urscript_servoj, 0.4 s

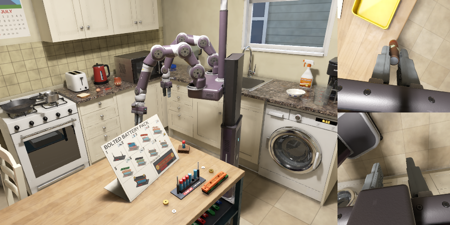R joints -21 31 37 88 0 25 -51, 422 -51 158, 0 0 -100, 95 -31 0, 43. L joints 34 29 49 80 -54 19 -75, 369 468 133, -1 32 -95, 100 -3 -2, 17. Torso joints 885. Base. Camera -506 1632 831, 44 -80 -40, -89 -46 -5
servoj([-0.3628, 0.5345, 0.6450, 1.5310, -0.0016, 0.4322, -0.8907]) # right
rq_move(139) # right
servoj([0.5908, 0.5072, 0.8609, 1.3948, -0.9453, 0.3349, -1.3018]) # left
rq_move(209) # left
set_torso([0.885])
set_base([0.000, 0.000, 0.0000])

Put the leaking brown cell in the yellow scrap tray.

servoj([-0.3622, 0.5347, 0.6450, 1.5309, -0.0026, 0.4324, -0.8903]) # right
servoj([0.7937, 0.6177, 0.8839, 1.1997, -1.1178, 0.3350, -1.2797]) # left
rq_move(225) # left
